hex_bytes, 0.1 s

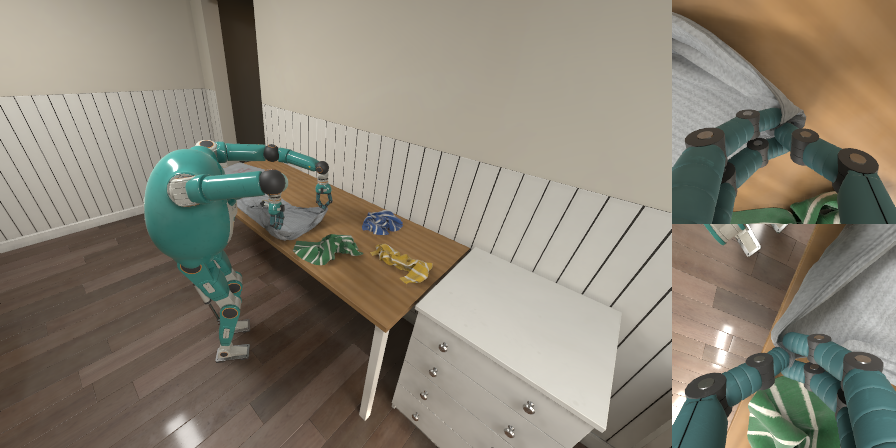R -260 763 1189, 0 100 0, 32 0 95, 0, tips 0 -3 141, 12 7 145, -12 4 144. L -30 761 1427, 8 100 1, 98 -7 -19, 0, tips 0 1 142, 12 -8 146, -12 -1 144. Base. Camera 1666, 2 52 85, 100 -5 0

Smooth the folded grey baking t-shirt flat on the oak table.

8177B47FF7F9808782FFF80080080080080080080080080083982D80D7C48287C8FFF800800800800800800800800800800800800
